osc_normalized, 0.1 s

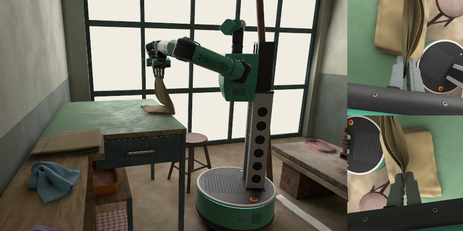R 598 -64 1056, -17 30 -94, 94 34 -7, 6. L 546 66 1058, 5 -35 -94, -94 -33 7, 7. Base. Camera 348 1745 1225, 7 -97 -25, -100 -7 1

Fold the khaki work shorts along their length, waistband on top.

[0.050, 0.015, -0.032, -0.007, 0.013, -0.006, 0.89, 0.051, 0.023, -0.032, -0.014, 0.016, 0.007, 0.86, 0.000, 0.000, 0.000]
